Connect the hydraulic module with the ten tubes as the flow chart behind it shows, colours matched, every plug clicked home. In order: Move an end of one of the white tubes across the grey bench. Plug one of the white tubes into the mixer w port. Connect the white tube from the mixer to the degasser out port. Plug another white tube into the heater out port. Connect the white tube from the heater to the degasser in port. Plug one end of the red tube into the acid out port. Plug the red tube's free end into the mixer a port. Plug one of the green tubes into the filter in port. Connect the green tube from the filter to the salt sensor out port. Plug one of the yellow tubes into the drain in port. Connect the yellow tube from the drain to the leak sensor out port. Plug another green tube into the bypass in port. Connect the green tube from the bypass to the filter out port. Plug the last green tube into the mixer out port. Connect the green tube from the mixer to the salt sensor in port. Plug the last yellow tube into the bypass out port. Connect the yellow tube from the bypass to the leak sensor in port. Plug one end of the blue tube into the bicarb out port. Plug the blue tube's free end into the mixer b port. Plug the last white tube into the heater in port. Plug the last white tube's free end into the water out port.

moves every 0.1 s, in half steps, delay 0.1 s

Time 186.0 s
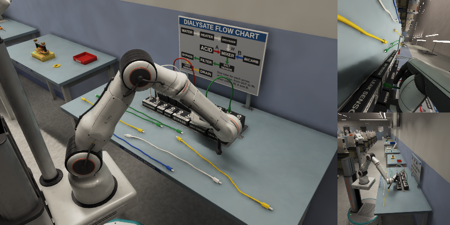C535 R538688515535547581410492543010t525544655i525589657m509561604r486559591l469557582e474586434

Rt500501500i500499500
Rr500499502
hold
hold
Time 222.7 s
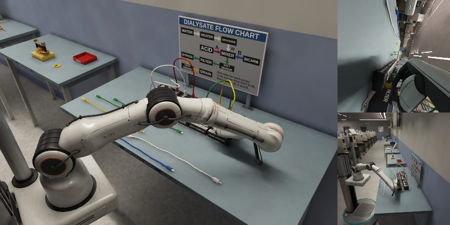C535 R558688497515545588402495519000t521557653i527575656m509563592r486560582l469558575e491611421

Ri502486493
Rt506512495
R498526502i502485492
R498510500t505513495m500500499r500500499
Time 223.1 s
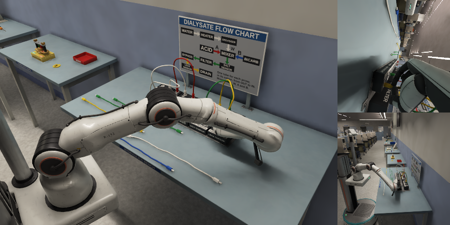C535 R558688497515545588402495519000t521558653i529575656m509563593r486560583l469558575e491611421

R498492502500498500500t505513494i501484491l500500499
R498488502t506514494
R498490502t506515493i503483490m500500499r499500499
hold
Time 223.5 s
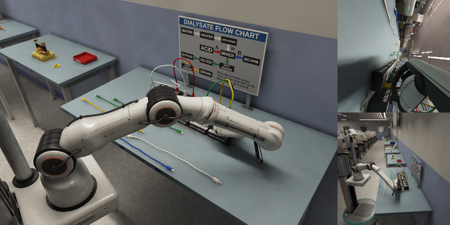C535 R558688497514546588402495518000t521557653i529574657m509563592r486560582l469558574e491610422

Rt505512494i501486492
R498498500500500500500t505509496i501489494m500500501
Rt505507498i502492496m500499502r500500501l501500501
Ri502491495m500499503r500499502l501499502
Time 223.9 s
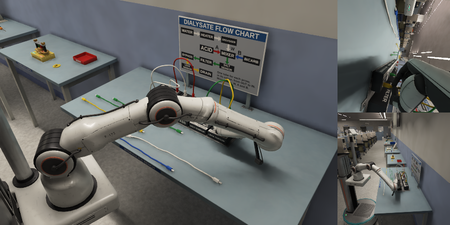C535 R558688497514545588402495518000t520557653i527574657m509563592r485560582l469558574e491610421

Rt505507498i501492496m500500503r500499503
Rt504504499i500495497m500500503r500499503l501499503
Rt504503499m500500504r500499503l501499503
R498498500r500499503l501499503
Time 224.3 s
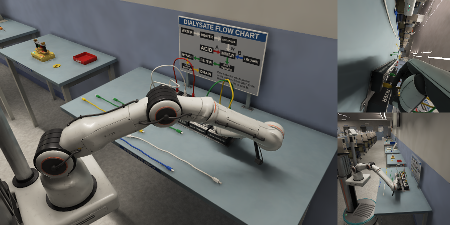C535 R558688497514545588402495518000t521557654i527574658m509562596r485559585l469557577e491610421

Rm500500503
Rr500500502
Ri501495497l501500501
Rt504500500i500500498m499500502r500500502l501500502
Rt504494501i499508499m499500503r500500503l500500502
Rt503490501i498513499r500500503l500500502
